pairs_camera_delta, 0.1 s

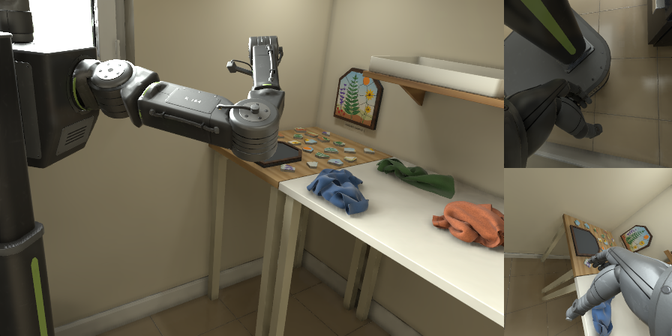R 17 -151 1132, -7 93 35, 15 -34 93, 81, tips 13 -10 103, 18 89 104, 3 90 105, -11 90 102, -24 88 86. L -835 536 1095, -67 68 31, -72 -69 -3, 40, tips 13 -13 104, 18 -66 105, 3 -66 106, -10 -66 102, -23 -68 92. Base. Camera 1335, 8 -93 -37

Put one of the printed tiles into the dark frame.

R: position x=+3 y=+79 z=+9 rotation rx=-0.1 ry=-10.3 rz=-4.1 | L: position x=+0 y=+0 z=+0 grip=-1 thumb thumb_x=+0 thumb_y=+0 thumb_z=+0 ring ring_x=+0 ring_y=+0 ring_z=+0 little little_x=+0 little_y=+1 little_z=+0
